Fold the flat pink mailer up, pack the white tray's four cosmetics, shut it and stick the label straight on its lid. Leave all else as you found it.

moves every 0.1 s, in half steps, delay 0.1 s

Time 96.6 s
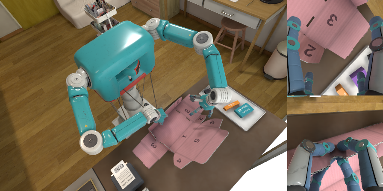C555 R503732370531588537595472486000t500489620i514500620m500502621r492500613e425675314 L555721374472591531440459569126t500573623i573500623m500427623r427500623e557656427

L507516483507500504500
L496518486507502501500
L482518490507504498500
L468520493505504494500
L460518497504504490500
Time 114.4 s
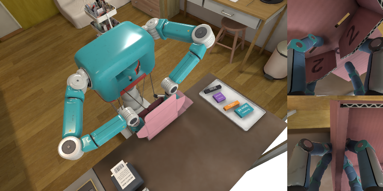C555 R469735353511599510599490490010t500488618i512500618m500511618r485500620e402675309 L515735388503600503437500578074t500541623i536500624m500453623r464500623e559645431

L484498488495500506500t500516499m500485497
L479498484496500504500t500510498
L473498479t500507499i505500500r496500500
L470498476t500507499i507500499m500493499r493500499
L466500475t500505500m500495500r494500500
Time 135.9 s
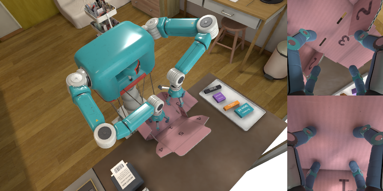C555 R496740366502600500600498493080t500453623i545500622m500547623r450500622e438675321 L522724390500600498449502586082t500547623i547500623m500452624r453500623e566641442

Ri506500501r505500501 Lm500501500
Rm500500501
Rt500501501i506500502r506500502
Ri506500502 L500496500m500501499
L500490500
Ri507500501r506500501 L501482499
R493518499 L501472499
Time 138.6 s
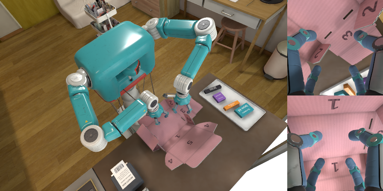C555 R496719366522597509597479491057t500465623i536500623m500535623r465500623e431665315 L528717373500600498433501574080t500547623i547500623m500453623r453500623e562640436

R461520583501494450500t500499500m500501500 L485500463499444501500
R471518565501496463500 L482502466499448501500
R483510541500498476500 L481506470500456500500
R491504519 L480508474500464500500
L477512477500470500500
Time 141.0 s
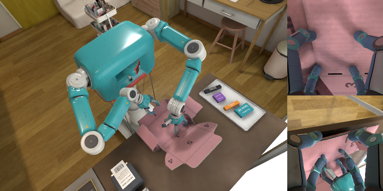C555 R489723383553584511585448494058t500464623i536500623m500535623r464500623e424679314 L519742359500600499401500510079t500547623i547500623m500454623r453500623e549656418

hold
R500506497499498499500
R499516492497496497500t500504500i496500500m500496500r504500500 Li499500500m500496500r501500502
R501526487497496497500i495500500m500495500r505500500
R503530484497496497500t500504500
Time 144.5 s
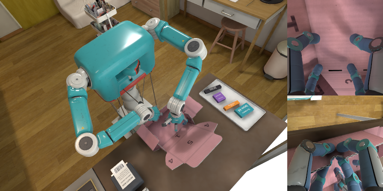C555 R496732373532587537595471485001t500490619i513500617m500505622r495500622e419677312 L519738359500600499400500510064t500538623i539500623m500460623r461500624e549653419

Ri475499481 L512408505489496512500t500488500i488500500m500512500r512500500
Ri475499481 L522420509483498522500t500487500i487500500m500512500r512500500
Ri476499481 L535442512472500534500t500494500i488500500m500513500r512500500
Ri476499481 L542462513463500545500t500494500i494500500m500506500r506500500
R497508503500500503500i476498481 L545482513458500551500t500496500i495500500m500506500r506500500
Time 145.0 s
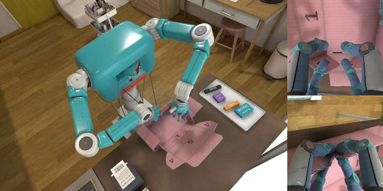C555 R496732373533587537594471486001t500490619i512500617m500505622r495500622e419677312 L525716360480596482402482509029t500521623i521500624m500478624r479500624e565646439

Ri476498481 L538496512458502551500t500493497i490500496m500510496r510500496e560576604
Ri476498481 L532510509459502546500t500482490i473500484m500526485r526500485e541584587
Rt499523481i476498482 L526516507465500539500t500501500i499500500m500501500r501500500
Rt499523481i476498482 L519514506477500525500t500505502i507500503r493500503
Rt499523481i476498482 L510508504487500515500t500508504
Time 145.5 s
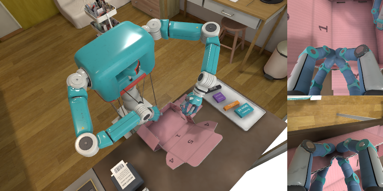C555 R496732373533587537594471485001t500490619i512500617m500505622r495500622e419677312 L533716362447570452416450520004t500509619i506500618m500492618r494500618e575663458

Rt499523481i476498482
Rt499523481i476497482 Lt500501501
Rt499523481i476497482
Rt499523481i476497482
Rt499523481i476497482
Rt499523481i476497482
Rt499523480i476497482
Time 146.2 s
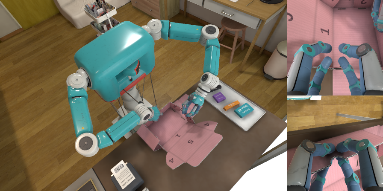C555 R496732373533587537594471485001t500491619i512500617m500505622r495500622e419677312 L535717362443564448419446523021t500517623i517500623m500483623r483500623e575668461

Rt499523480i476496482
Rt499523480i476496482
Rt499523480i476496482
Rt499523480i476496482
Rt499523480i476496482
Rt499523480i476496482
Rt499523480i476496482
Rt499523480i476496482 L500498503
Rt499523480i476496482
Rt499524480i476495483
Rt499524480i476495483
Rt499524480i477495483 L499498501
Rt499524480i477495483
Rt499524479i477495483
Rt499524479i477495483 L500500503
Rt499524479i477495483 L500506503500498500500
Rt499524479i477495483 L502510504
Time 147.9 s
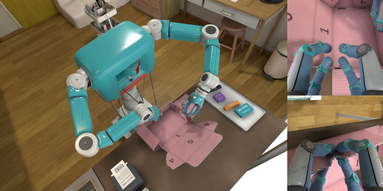C555 R496732373533587537594471485001t500491619i512500617m500505622r495500622e419677312 L535717363443564448419446523021t500517623i517500623m500483623r483500623e575668462

Rt499524479i477495483 L502512504500498500500
Rt499524479i477495484 L500512503
Rt498524479i477495484 L496512507
Rt498524479i477494484 L492510512
Rt498524478i477494483 L488508516
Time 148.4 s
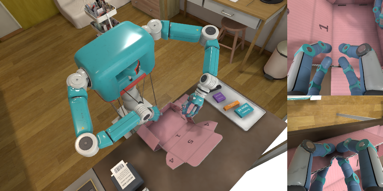C555 R496732373533587537594471485001t500491619i512500617m500505622r495500622e419677312 L535721364444564447418446522019t500517623i517500623m500485622r483500623e575670463

Rt498524478i478494484 L486508519
Rt498524478i478494484 L484508521m500495502
Rt498524478i478494484 L483508522m500494503
Rt498524478i478494484 L483510522m500493503
Rt498525478i478494484 L484512521m500492503
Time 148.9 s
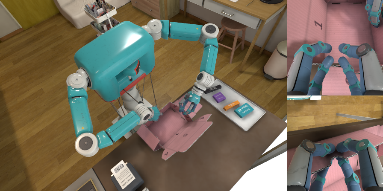C555 R496732373533587537594471485001t500491618i512500617m500505622r495500622e419677312 L530722369444564447418447522017t500517623i517500623m500487621r483500623e576670467

Rt498525478i478494484 L484514521m500492503
Rt498525478i478494485 L486516519m500491504
Rt498525478i478494485 L487516518m500490504
Rt498525478i478494485 L490516515m500489504
Rt498525478i478494485 L494516513m500489504
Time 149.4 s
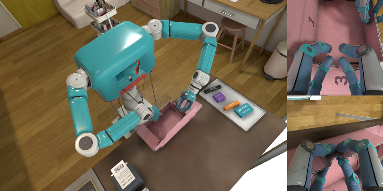C555 R496732373533587537594470485001t500491618i512500617m500505622r495500622e419677312 L527725374444564447418447522017t500517623i517500623m500486622r483500623e577670469

Rt498525477i479493485 L498514509m500488504
Rt498525477i479493485 L499512504r499500501
Rt498525477i479493485 Lm500487504
Rt498525477i479493485 Lm500486504r495500502
Rt498525477i479493485 Lr494500503
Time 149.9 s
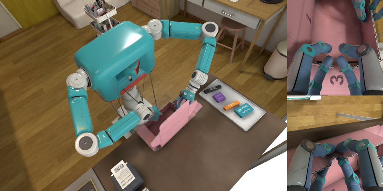C555 R496732373533587537594470485001t500491618i512500617m500505622r495500622e419677312 L526726375444564447418447522018t500517623i517500623m500486622r488500621e577670470

Rt498525477i479493485 Lm500485504r492500503
Rt498525477i479493486
Rt498525477i479493486 Lm500484504r491500503
Rt498525477i479493486 L500510500m500483504r490500503
Rt498525477i479493486 Lr489500503
Rt499514490i489498494m500476481r524500481 L500512500m500482504r489500503
Rt500499500i499500500m500499500r501500500 L500514500r488500503
Rt500499500i501500500m500501500r499500500 L500516500m500481505r487500504
Rt500497500i503500500m500502500r497500500 L500518500m500480505
Rt500497500i504500500m500503499r497500499 Lr486500504
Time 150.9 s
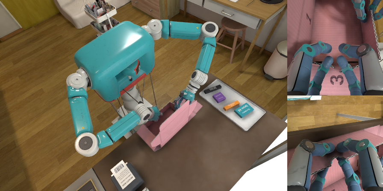C555 R496732373533587537594471485004t500489619i513500618m500507623r493500623e419677312 L526726375444564447418447522018t500517623i517500623m500486622r487500622e577670470

Rt500490502i511500503m500511500r488500500 Lm500479505r485500504
R496502502t500477504i522500505m500527500r472500500 Lm500478505r484500504
R497498500t500471504i530500505m500537500r459500498 Lr483500504
R497488495t500474502i529500503m500531500r468500499 Lm500477506
R489472488501498501500t500486500i518500501m500519500r482500500 Lm500476506r482500505
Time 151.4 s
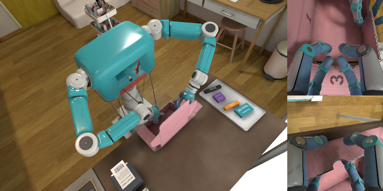C555 R495733374532587537595472485046t500468623i532500622m500528623r471500623e419678312 L526726375444564447418447522018t500517623i517500623m500486622r487500622e577670470

R480452477500496503500t500494500i507500500r495500501 Lr482500505
R470436465495496506500i499500500 Lm500475506r481500505
R465430455486496509500m500501500
R463436448478496515500 Lm500474505r481500504
R469450454477496517500 Lm500474505r481500504
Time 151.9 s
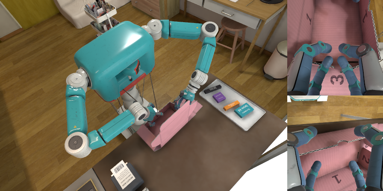C555 R488720366527590534596475489079t500454623i547500623m500546623r453500623e413667309 L526726375444564447418447522018t500517623i517500623m500486622r485500623e577670470

R479468463480498514500
R489484477486500509500 Lm500473505r481500504
R495494490493500505500 Lr481500504
R500498497 Lm500472505r480500504
hold
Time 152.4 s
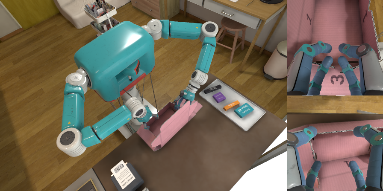C555 R483712358517597519598484494079t500454623i546500623m500546623r454500623e412657309 L526726375445564447418447522018t500517623i517500623m500485622r484500623e577670470

Lm500471505
hold
Lm500471505
R501500499 Lm500470505
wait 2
Lm500469505
hold
R500500497
R496502483503500497500 Lm500468505
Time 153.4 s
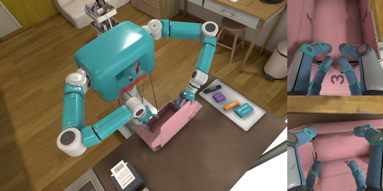C555 R483712358517597519598484494079t500454623i546500623m500546623r454500623e412658309 L526726375445564447418447522019t500517623i517500623m500485623r483500623e577670470

R491504465506500490500
R484508440513502482500
R480514420518502476500 Lm500468505
R478526419525500469500
R482536427529500464500 Lm500473504
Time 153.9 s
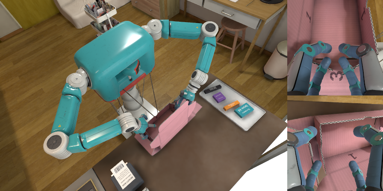C555 R479716342535588532594467490079t500454623i546500623m500546623r454500623e390664307 L526726375445564447418448522024t500517623i517500623m500480624r482500624e577670470

R493540451526500467500r499500500 Lm500474504
R506538476521500473500e467544510 Lm500476503r484500503
R518530500513500485500e499532504 Lm500478503r490500502
R522526517t500499500i501500500r495500500e520522499 Lm500484502r506500499
R527516527501500501500r495500500e532514497 Lm500506499r514500497
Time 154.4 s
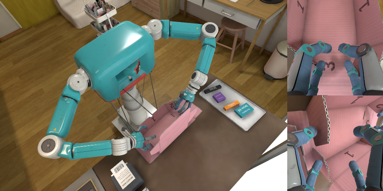C555 R481725337550574545586452483079t500454623i546500623m500546623r455500623e383673309 L526729375444564448418447522045t500517623i517500623m500459628r467500627e576672470

R527504530497500503500t500503500i497500500m500497500r502500500 Lm500520496r515500496
R523504526491500510500t500508499i489500499m500489499r512500499 Lm500522495
R517508517485500516500t500509499i488500499m500488499r514500499 Lm500516496
R510508509483500517500t500510499i487500498m500487498r514500498
R505508507483500517500t500511499i487500498m500487498r514500498 Lr501500500
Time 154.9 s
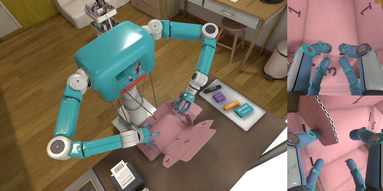C555 R487727342542582538590459487060t500462622i536500622m500536622r465500622e393672308 L526729375444564447418446522022t500517623i517500623m500481624r482500623e576672470

R500510506485500516500t500499501i504500501m500504501r495500501
R499510504488500513500t500498501i503500502m500503502r496500502
R499510501489500512500t500497501i505500502m500505502r494500502
R496510502491500510500t500504500i496500500m500497500r503500500
R494510500492500509500m500496500r504500500
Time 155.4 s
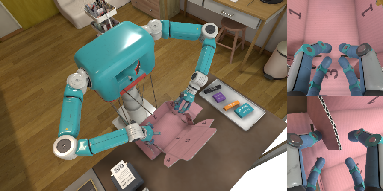C555 R487731342531591528595470491057t500464623i535500623m500535623r465500623e401670308 L526729375444564447418446522021t500517623i517500623m500483623r483500623e576672470

R494510500493500507500t500501500i499500500m500499500r501500500
R496508499495500506500t500514496i480500493m500480493r520500493
R496506499495500503500t500522491i469500486m500469486r531500486
R493506499t500530485i460500476m500460476r540500476
R493504499499500501500t500525486i469500479m500469479r531500479
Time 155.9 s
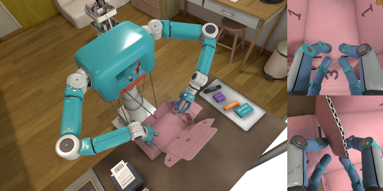C555 R485734342527593524596474493009t500485616i509500613m500508613r493500612e402670308 L526729375444564447418446522021t500517623i517500623m500483623r483500623e576672470

R494504498t500517491i479500486m500480488r519500488
R494504498499500501500t500507498i484500492m500486494r513500494
R494502500497500503500t500506498i485500492m500487493
R496500502497500503500t500509494i481500486m500484488r517500488
R499498501496500504500t500510494
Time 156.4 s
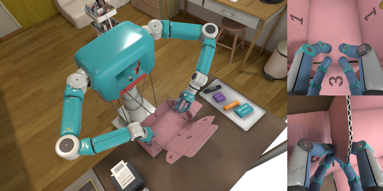C555 R484735341525594522597476493003t500489616i507500615m500506615r494500614e402670308 L526729375444564447418447522021t500517623i517500623m500483623r483500623e576672470

R499496501496500504500r517500487
R499496501496500504500t500511493i479501483m500481485r518500486
R499496501495500506500t500516491i475501480m500477483r523500483
R500496503493500505500i475501480
R500494503495500503500i475501479m500477482
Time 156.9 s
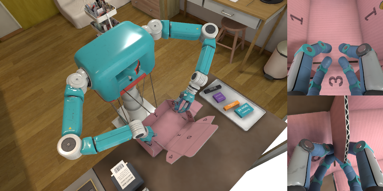C555 R484734341520596518598481494001t500491617i507500616m500506616r495500615e406668308 L526729375444564447418446522021t500517623i517500623m500483623r483500623e576672470

R499496501496500504500t500515489i474501477r523500481
R499496501495500506500i474501477m500477480
R499496501495500506500i474501476
R499496501496500504500i474501476
R499498501496500504500i474502476
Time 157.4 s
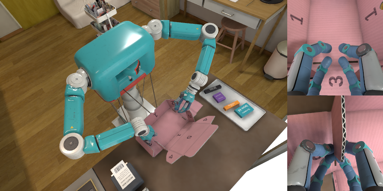C555 R484734341515598514599485494001t500491618i507500616m500506616r495500615e409667308 L526729375444564447418446522021t500517623i517500623m500483623r483500623e576672470

R499500501495500503500i474502476
R499502501495500503500i474502476e510494501
R497504500496500504500i474502476e510494501
R497504500t501517486i471502471m500474476r526500476
R499504501i471502471
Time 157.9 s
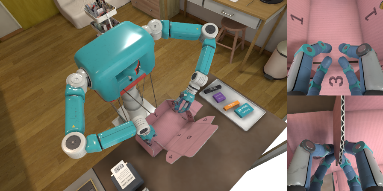C555 R484734341512599510599488495001t500491617i507500616m500506616r495500615e411666309 L526729375444564447418446522021t500517623i517500623m500483623r483500623e576672470

Rt501517487i471502471r526500477
Rt501517487i471502471
Rt501517487i471502470
Rt501517487i471502470
Rt501513491i476502479m500479483r520500484 L499496501
Rt500505497i491501494m500492495r508500495 L499488501m500499500
Rt500499500i501500500m500501500r500500501 L499478501e501484499
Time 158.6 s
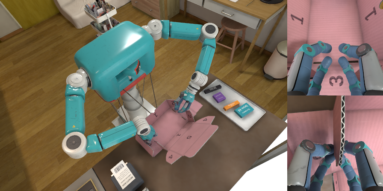C555 R484735341512599510599488495002t500491618i507500616m500506616r494500616e411666309 L526728375444564447418446522021t500517623i517500623m500483623r483500623e577671470

Rt500498500i502500500m500502500r498500500 L499464499501498499500e503468497
Rt500497500i502500500m500502500r498500500 L494454495505498494500t500504500i505500500m500496500r496500500
Rt500497500i503500501m500503500r497500500 L486454485516498485500t500513500i513500500m500488500r487500500
R499496501499500501500t500483503i519500505m500517504r483500504 L482460476527496473500t500520500i521500500m500480500r479500500
R500488500497498503500t500475504i527500505m500523505r477500505 L477472466536496462500t500525500i526500500m500474500r474500500
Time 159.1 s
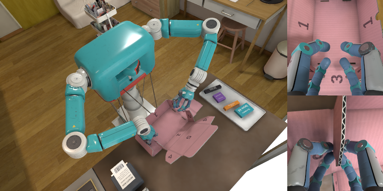C555 R483735341512599510599489495010t500487618i510500617m500510617r491500617e411666309 L524719373450572453414452516034t500525623i523500623m500477623r477500623e577661466

R501474501496498504500t500481504i522500505m500522505r478500505 L478484459543496452500r480500500
R503456503493496507500m500515503r485500503 L482496457545496449500e424428363
R503438505489496509500i506500502r491500502 L483504458544496451500i506500500
R505428518492496506500t500499501i503500501m500504501 L487510467539498459500
R509430535t500499500 L489514477531500468500t500501500
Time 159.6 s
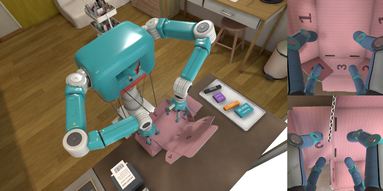C555 R484723343505600504600495499056t500465623i535500623m500534623r466500623e416659310 L519719362491599490400491501079t500546623i546500623m500454623r454500623e557641429

R511444560507500493500 L494520486517500481500
R512464583513500482500m500501500r499500500 L497524495505500491500
R510490597515498471500 L499526499501500499500
R508512603513496461500 L499526499
R503526599506494454500 L499526499500500500500
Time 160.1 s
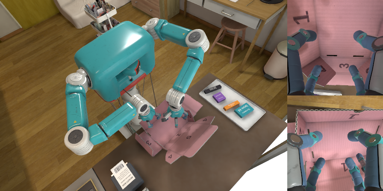C555 R487717365525596514597475499058t500464623i536500623m500536623r464500623e419660310 L518726360500600499400500501079t500547623i547500623m500454623r454500623e550645421

R501532592501494453500 L500524500
R500528572502496462500 L500526500
R499518547503498473500e503548508 L500526500
R499508523499500486500 L500526500
L499526501
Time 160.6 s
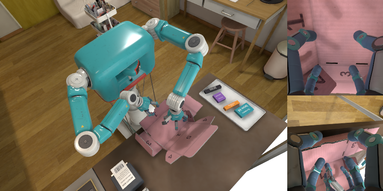C555 R488723381552584516585447501058t500464623i536500623m500536623r464500623e421673312 L519734360500600499400500501080t500547623i547500623m500454623r454500623e550650420

L497528500e492516491
L499528499e492516491
L500528500e495520493
L500528503e497522495
L499520501e499514499
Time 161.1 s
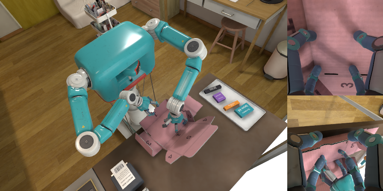C555 R488723381552584516585447501058t500464623i536500623m500536623r464500623e421673312 L518742360500600499400500501080t500547623i547500623m500454623r453500623e549654418

L499520501e497512497
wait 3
Lm500499500
Lr500500502
hold
R501496499
hold
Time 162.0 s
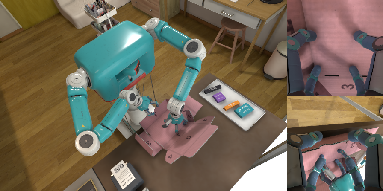C555 R488723381552584516585447501058t500464623i536500623m500536623r464500623e421673312 L518742360499600499400499501080t500547623i547500623m500454623r453500622e548654418

R500496500 Lr500500502
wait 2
Li500500501
R501502499 Lt500501501r500500502
R505508497500500497500
R511518494t500504500i495500500m500495500r505500500 L499520504
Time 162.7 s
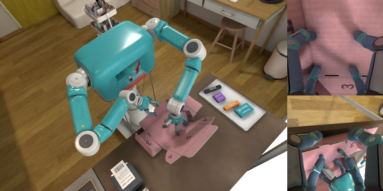C555 R488723381552584515585447501058t500464623i536500623m500536623r464500623e421673312 L518742360500600500400500501080t500547623i547500623m500453623r453500623e548654418

R515526492497500497500 Lr500500502
R516530491t500504500i494500500m500495500 Lt500501500i501500500
R515526489t500504500i494500500m500495500r505500500
R512522489500502500500t500504500i494500500m500495500r505500500
R507514493t500504500i494500500m500495500
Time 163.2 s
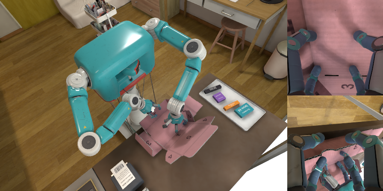C555 R492729379553583514584446502048t500469623i530500623m500530623r469500623e421678313 L518742360500600500400500501080t500547623i547500623m500453623r453500623e548654418

R504506496501500501500t500504500i494500500m500495500r505500500
R503502497t500504500i494500500m500495500r505500500
Rt500504500i494500500m500495500r505500500
Rt500504500i494500500m500495500r505500500
Rt500504500i494500499m500495500r505500500
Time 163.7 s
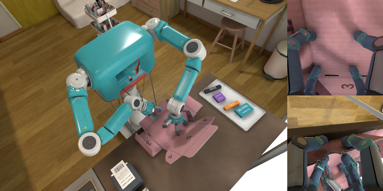C555 R493732378553584515584446501034t500475623i521500624m500523623r477500623e420679313 L518742360500600500400500501080t500547623i547500623m500453623r453500623e548654418

Rt500504500i494500499m500495500r505500500
Rt500504500i499500499m500495500r505500500
Rt500504500m500495500r505500500
Rt500504500m500495500r505500500 Li502500500
Rt500504500m500495500r505500500
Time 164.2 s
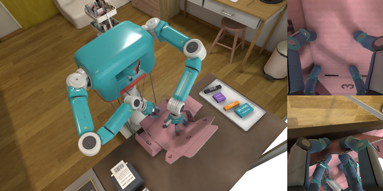C555 R493732378553584515584446501023t500481623i518500623m500517623r483500623e420679313 L518742360500600500400500501080t500547623i547500623m500453623r453500623e548654418

Rt500504500m500495500r505500500
Rt500504500m500494500r505500500
Rt500504500m500494500r505500500
Rt500505500m500494500r506500500
R503498497504500504500t500499500m500494500r506500500 Lt500502499
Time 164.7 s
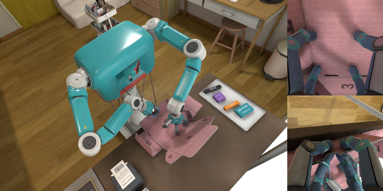C555 R493732378553584514584446501009t500486623i519500623m500509624r490500624e420679313 L518742360500600500400500501080t500547623i547500623m500453623r453500623e548654418

R507496493510500509500m500494499r506500499
R512496487517500517500t500507497i492500497m500490495r509500495
R516496482526500525500t500517491i480500489m500479484r521500484 Lt500499500i502500501
R517496481529500528500t500523485i471500481m500470473r530500474
R516498482527500524500t500525481i469500476m500466466r534500467 Lr499500502
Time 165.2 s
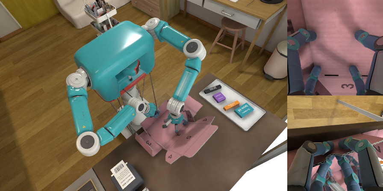C555 R494732376542587525591458495003t500489622i514500621m500505624r493500623e421675312 L518742360500600500400500501082t500548622i547500623m500453623r453500623e548654418

R511502488519500517500t500527479i469500474m500463461r537500462 L499516504
R505508494510500509500t500528476i468500471m500461456r538500457 L499510504
R501510499504500504500t500529475i467500469m500461453r539500455 L500498506497502500500t500508501i511500500m500492500r490500502
R500514500 L501484508497506500500i513500499m500491500r487500501
R499514501i467499470 L505476512497516500500t500507500i508500499r485500500
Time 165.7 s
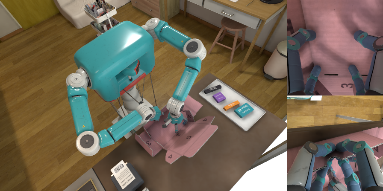C555 R497731374531587538595471489000t500491621i511500620m500505623r494500622e421674312 L518741360500600500400500503087t500551623i552500624m500450623r450500625e549653419

L508478521497528500500i502500500r495500499
L512486529500538500500i498500500r501500499
Rt500528476m500460452r539500454 L513490533500544500500i498500500r503500499
L515494535500546500500r502500499
Ri467499471 L519496536501546501500
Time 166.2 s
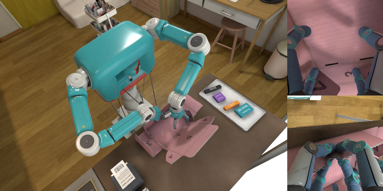C555 R497731374532587538595470489000t500491621i511500620m500505623r494500622e421674312 L521737367500600498406501534097t500555623i556500623m500444623r444500624e556650425

L523496537503546500500e523490528
L526496537501544499500
Ri468499471m499460451r539500453 L523496534500538500500t500509500i509500500m500491500r491500500
L522500533501530501500t500518500i517500500m500483500r483500500
Rt499528477i468499472m499460451 L520500529501518501500t500516500m500481499
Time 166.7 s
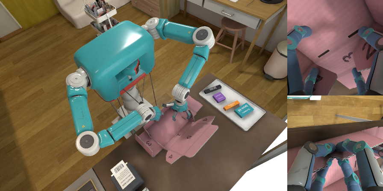C555 R497731374532587538595470489000t500491621i511500620m500505623r494500622e421674312 L527737376500600498425501566100t500557623i557500623m500443623r443500624e561648432

L517498526500508500500t500511499m500484497
L513498522t500507498m500490497
Rt499527477i468499473m499460450r539500452 L512498519m500494498
L511500518t500504498m500497499
L509498516
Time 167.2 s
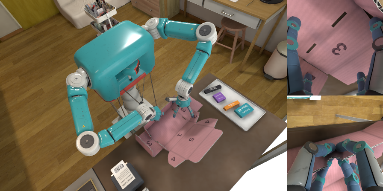C555 R497731374532587538595470489000t500491621i511500620m500505623r494500622e421674312 L531737382499600498431501572126t500573623i573500623m500422621r427500623e565647438

Ri468499474m499460450 L508498512m500502501
Rt499527478i468499474m499460450 L505498510t500501500m500505502
Rt499527478i469499474m499460450 L503498508t500499501m500506502
Rt499527478i469499474m499460449r540499451 L502498507t500498501
Rt499527478i469499474m499460449 L502498507t500498501
